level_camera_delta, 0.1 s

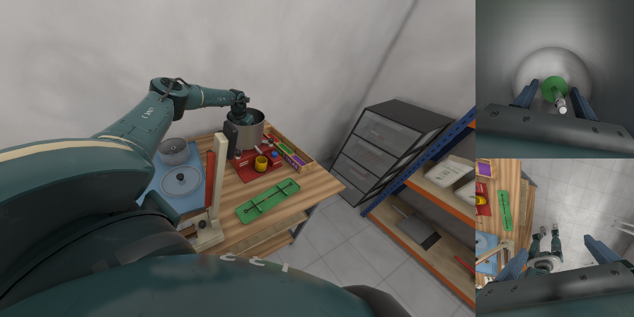R 365 34 58, 0 100 0, 77 0 -63, 110. L 36 448 677, 22 94 26, 76 0 -65, 63. Base. Head 39 43. Camera 1421, 0 68 73, 100 0 0

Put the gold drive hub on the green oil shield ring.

R500500500 L500476500500500500500 B500500500 E500500
